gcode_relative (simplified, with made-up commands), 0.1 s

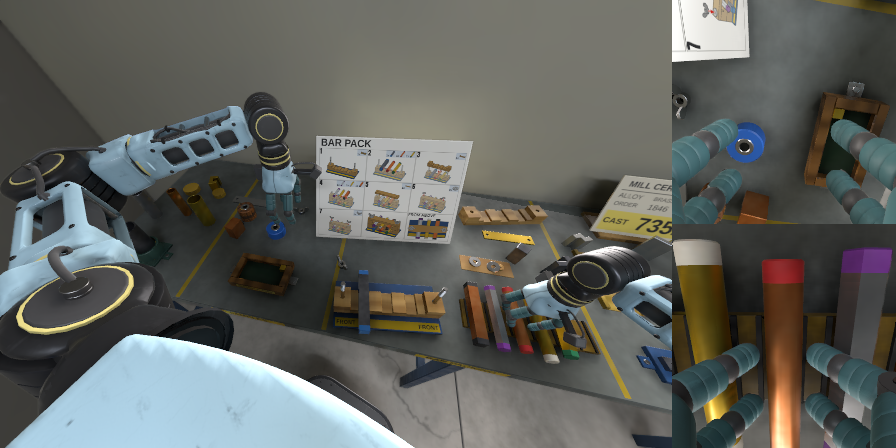R 483 -257 36, -1 0 -100, -31 95 0, 28, tips 19 -23 131, 19 22 131, -19 22 131, -19 -22 131. L 402 330 181, 0 0 -100, -90 -43 0, 57, tips 19 37 131, 19 -36 131, -19 -37 131, -19 37 131. Base. Head 29 50. Camera 121 38 579, 56 31 -76, 48 -88 0

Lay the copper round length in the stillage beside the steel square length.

T1 G91 G1 X-0.2 Y-0.1 Z-0.9 A0.0 B0.0 C0.0 S28.3
T2 G91 G1 X0.0 Y0.0 Z0.0 A0.0 B0.0 C0.0 S57.3
